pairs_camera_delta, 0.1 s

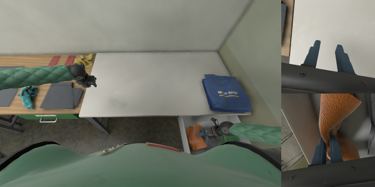R 438 312 849, -45 47 76, 90 23 38, 9. L -352 -59 825, 0 29 96, 100 0 0, 33. Base. Head 0 58. Camera 1674, 0 -52 -85

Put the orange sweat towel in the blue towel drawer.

R: position x=+8 y=+10 z=+16 rotation rx=-0.1 ry=-1.7 rz=+1.1 grip=-4 | L: position x=+0 y=+0 z=+0 rotation rx=+0.1 ry=+0.1 rz=-0.1 | base forward=+0 left=+0 turn_left=+0.0 | head pan=+0.1 tilt=+0.0
